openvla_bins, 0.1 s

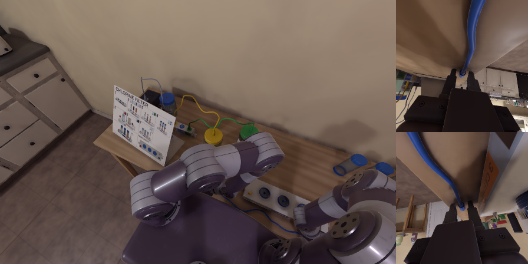R 493 451 668, 56 67 48, 43 -73 53, 28. L -13 256 808, -64 16 75, -43 73 -52, 28. Base. Camera 824, 0 -58 -81

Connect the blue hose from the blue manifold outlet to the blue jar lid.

128 128 128 128 128 128 0 128 127 127 128 128 129 0 128 128 128
